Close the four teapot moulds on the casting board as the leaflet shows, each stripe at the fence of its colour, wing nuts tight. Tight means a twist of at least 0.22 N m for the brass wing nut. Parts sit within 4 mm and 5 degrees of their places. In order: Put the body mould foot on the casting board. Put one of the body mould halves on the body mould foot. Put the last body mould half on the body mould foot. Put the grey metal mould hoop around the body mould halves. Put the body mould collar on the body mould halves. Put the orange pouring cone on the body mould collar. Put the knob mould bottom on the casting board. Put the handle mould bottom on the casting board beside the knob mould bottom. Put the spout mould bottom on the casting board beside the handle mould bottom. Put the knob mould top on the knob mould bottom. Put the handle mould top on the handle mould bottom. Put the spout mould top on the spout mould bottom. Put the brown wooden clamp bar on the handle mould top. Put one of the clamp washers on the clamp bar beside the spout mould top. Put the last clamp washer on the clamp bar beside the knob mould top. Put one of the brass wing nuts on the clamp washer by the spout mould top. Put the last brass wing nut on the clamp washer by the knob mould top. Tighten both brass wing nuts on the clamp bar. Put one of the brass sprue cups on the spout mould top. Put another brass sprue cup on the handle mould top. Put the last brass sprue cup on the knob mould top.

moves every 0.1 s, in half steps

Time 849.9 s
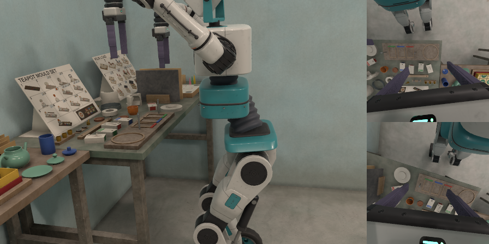C516 R475555680500600500488500401128e511501745 L437533609500600500488500401128e474480545

hold
R500494500 L500494500
R500480500e500482500 L500480500e500482500
R500464500e500464500 L500464500e500464500
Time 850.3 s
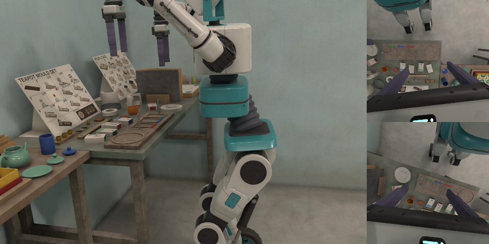C516 R475552680500600500488500401128e511500744 L437530609500600500488500401128e474478545

R500456500e500456500 L500456500e500456500
R500458500e500458500 L500458500e500458500
R500466500e499462502 L500466500e498460499
R500482500e499478502 L500482500
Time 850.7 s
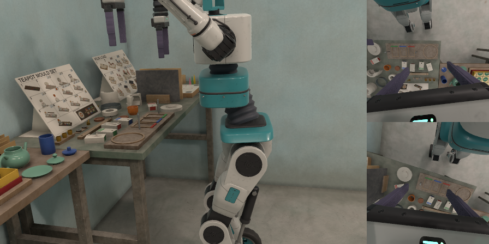C516 R475544680500600500488500401128e511491744 L437522609500600500488500401128e474469545

hold
hold
hold
hold
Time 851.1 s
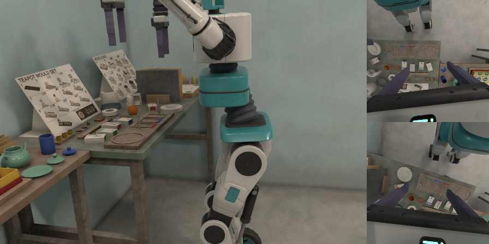C516 R475544680500600500488500401128e511490745 L437522609500600500488500401128e474468545

R502510507 L500490500
R502522518 L500482496
R502542535 L500482483499498502500
R501560548 L499492463499496502500
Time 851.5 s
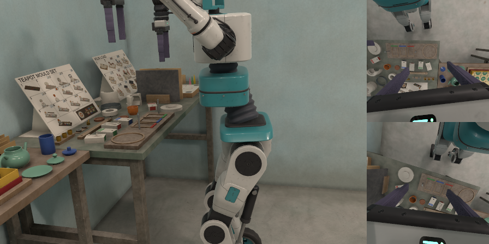C516 R476550685500600500488500401128e513494748 L437519606499600500489500401128e475468544

R503574559 L497516439500494504500
R504580563 L496540421502492507500e520518420
R503582565 L495552412500492506500e524524415
R502582567 L497552411500492504500e524530419
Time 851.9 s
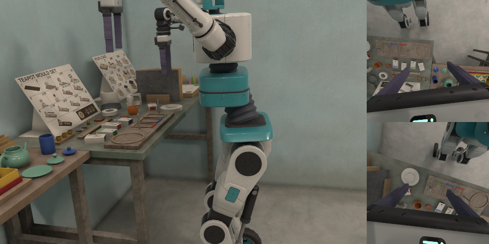C516 R476568699500600500488500401128e523507755 L436528589495600501495500400128e479471529

R502582567 L496552413500492504500e527534423
R505582566 L495550412500492506500
R503582565 L495550411498492506500
R502582567 L497552411498492506500
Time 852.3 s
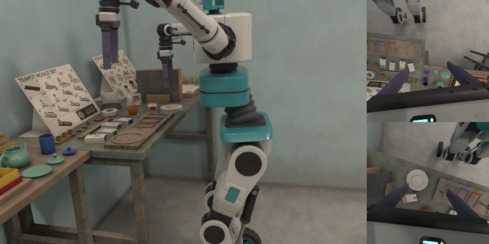C516 R477586714500600499488499401128e536518758 L435539570490600500501500400128e485480512

R503582565 L495552412498492506500
R503582561 L495550412500492506500e540552440
R501578543 L497552411500492506500e545554444
R501570526 L497552411498492506500e543562450
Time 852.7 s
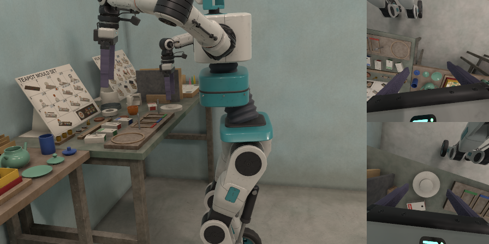C516 R478604725501600500488500401128e543523759 L434550551485599500507501400128e494493498

R500552511 L495552412498492506500e539572455
R499532504 L496550413498492506500e539578459
R498516499 L496546419498492506500e542564467
L496540430498494506500
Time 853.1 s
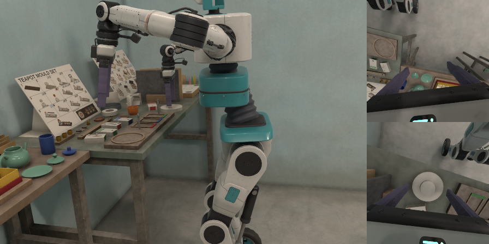C516 R477610725500600500488500401128e542523759 L433561533481598498512501401128e503508489

L498528450498496506500
L499518470
L499508487497498501500
hold
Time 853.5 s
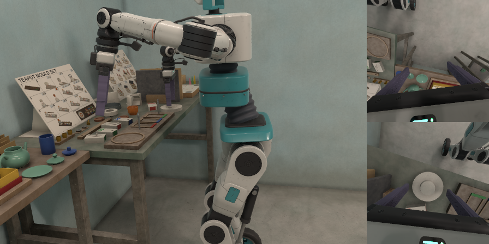C516 R477610726500600500488500401128e542523759 L433564527479598497514500401128e508514487

hold
hold
R500506500
R500514500
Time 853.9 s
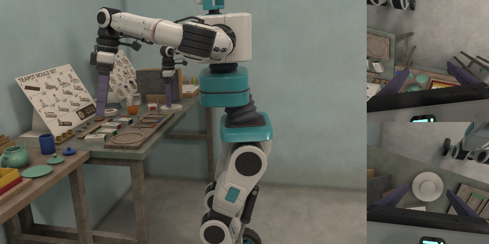C516 R477611726500600500488500401128e542523759 L433564527479598497514500401128e507514487

R500526500
R500532500
R500528500
R498518499
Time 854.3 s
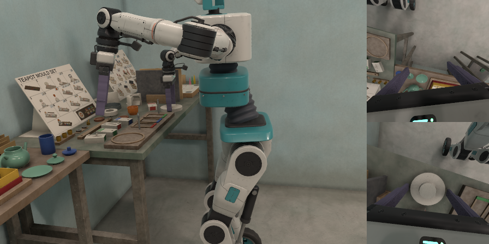C516 R477617726500600500488500401128e540524759 L433564527479598497514500401128e507514487

R498510499
R500504500
hold
R502498501500500500460
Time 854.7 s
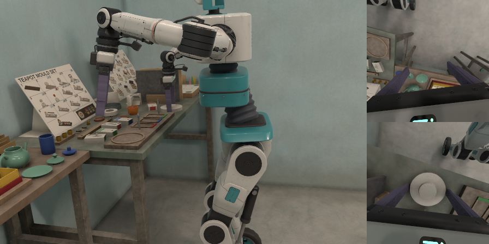C516 R477618726500600500488500401128e539524759 L433564527479598497514500401128e507514487

R500498500500500500460
R500500500500500500460
R500500500500500500460
R500500500500500500490
R500500500500500500490
R500500500500500500490
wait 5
R500492500
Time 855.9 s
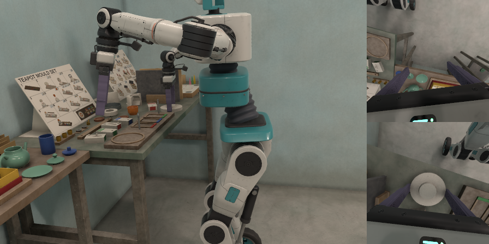C516 R477618726500600500488500401115e539524759 L433564527479598497514500401128e507514487

R500480500
R498460499
R500440500
R500424500
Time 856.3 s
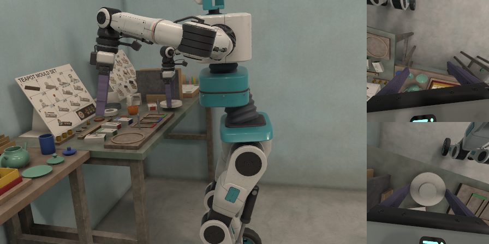C516 R477610726500600500488500401115e542523759 L433564527479598497514500401128e507514487

R500416500
R500422500
R500434500
R500454500
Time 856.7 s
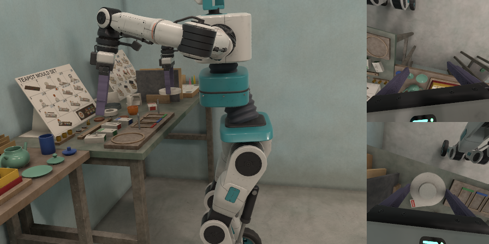C516 R477593726500600500488500401115e545523759 L433564527479598497514500401128e507514487

R500472500
R498486499
hold
hold
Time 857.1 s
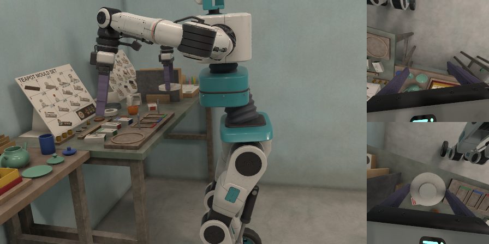C516 R477589726500600500488500401115e545522759 L433564527479598497514500401128e507514487

hold
B500500501
B500500506
B500500512
B500500519
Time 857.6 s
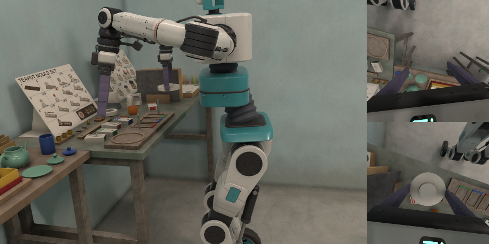C516 R475590724500600500490500400115e542522759 L435564525479598496516500401128e510514486

B500500525
L501500498 B500500531
B500500537
L503500499 B500500543
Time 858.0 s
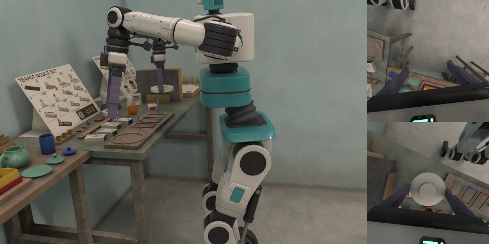C516 R466590717500600500499500400115e529522758 L444564515480598495525500403128e522514483

B500500549
R499498497 B500500554
L501500498 B500500558
B500500563
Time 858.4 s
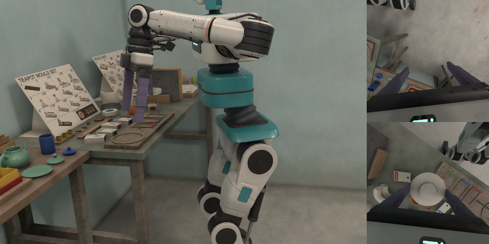C516 R451590703500600500515500401115e507522753 L462564500481598491540500408128e545514481

B500500567
B500500571
B500500574
B500500577
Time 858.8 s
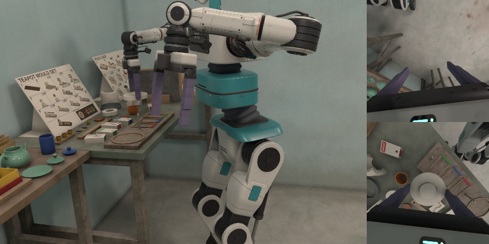C516 R436590681500600500536500407115e480522741 L490564484483598488559500419128e575514484

B500500580
B500500582
B500500583
B500500584
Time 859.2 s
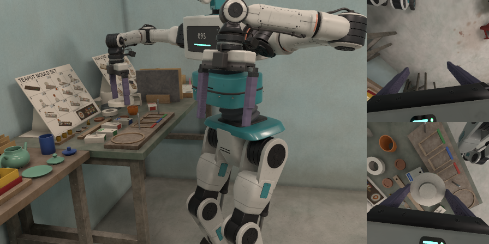C516 R424590651500600500558500418115e452522721 L525564475486598484577500436128e607515495

L502500501 B500500584
B500500584
B500500584
B500500583
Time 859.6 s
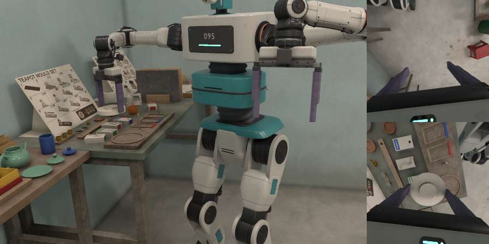C516 R420590619500600500577500436115e429522694 L563564474491598481591500458128e637515515

B500500581
B500500579
B500500577
B500500574
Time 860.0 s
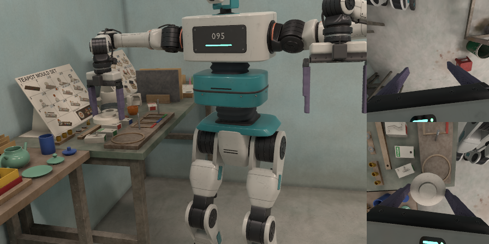C516 R424590589500600500590500456115e415522663 L598564482496598479598500481128e660515539

B500500571
B500500567
B500500562
B500500558
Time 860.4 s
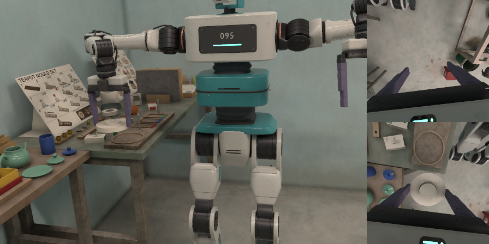C516 R433590564500600500597500476115e409522635 L625564496500598479600500501128e674515564

L498500499 B500500553
B500500548
B500500542
B500500537
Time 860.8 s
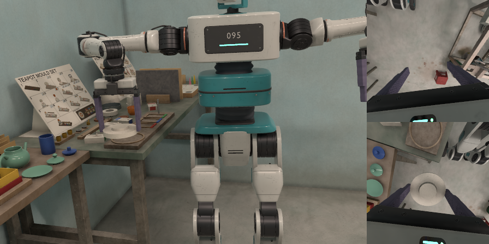C516 R443590548500600500600500490115e408522614 L642564508503598479599500516128e681514584

R499500502 B500500531
B500500524
B500500518
R497498501 L499500497 B500500512
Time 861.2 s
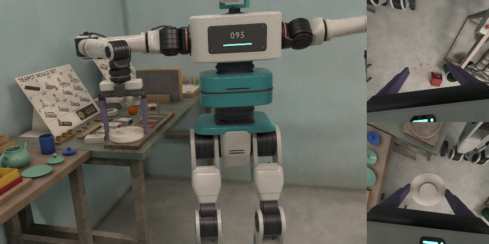C516 R448590540500600500600500498115e409522604 L650564516505598479597500524128e683514594

hold
R500498500 B493500501
B479500500
B463500500
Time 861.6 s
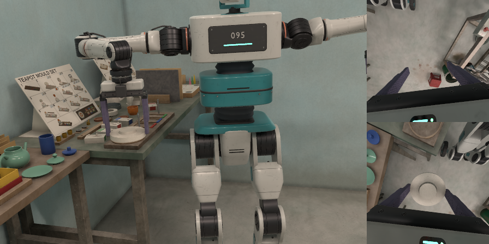C516 R449590542500600501600500499115e409522606 L651565520505598480597500525128e683514599

B452500500
R500498504498500499500 B449500500
B454500500
B466500500
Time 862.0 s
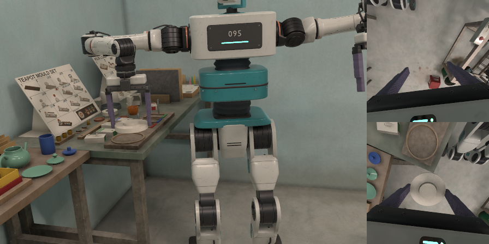C516 R449590564500600499600500499115e409523628 L651564542505598479597500525128e683514620

B482500500
R500500496 B496500497
B502500490
B502500481
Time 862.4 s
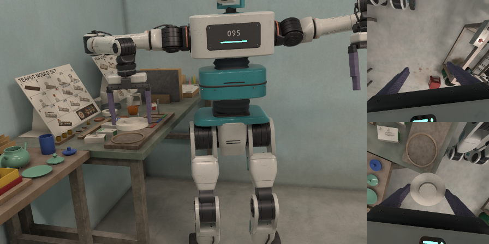C516 R448590570500600500600500498115e409523634 L650564544505598479597500524128e683514623

B500500471
L497500501 B499500461
R499498502 B499500453
L498500499 B500500445
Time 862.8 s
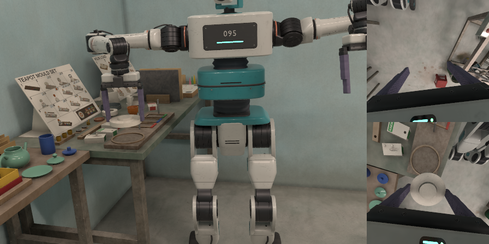C516 R440590581500600500599500487115e408523650 L638564534503598479599500513128e679514607

B500500438
B500500432
R499500502 B500500428
L498500499 B500500424
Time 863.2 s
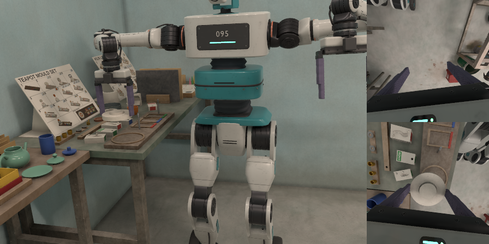C516 R429590604500600500594500467115e411523678 L613564518499598479600500492128e668514581

B500500421
B500500420
R500498500 B500500420
B500500421
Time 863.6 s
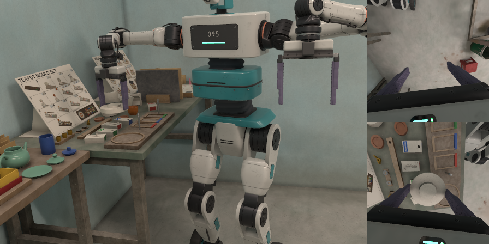C516 R421590634500600500584500445115e422523710 L579564506494598480595500469128e648513554

B500500424
B500500428
B500500432
B500500438
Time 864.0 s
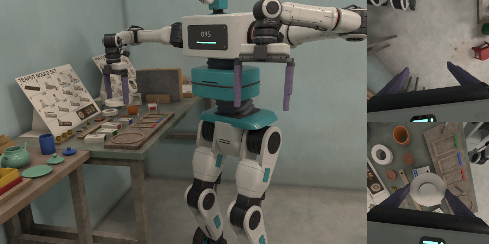C516 R421590663500600499569500428115e439523736 L546564502490598482586500448128e624513534

B500500445
L503500499 B500500452
B500500460
R501498498 B500500470
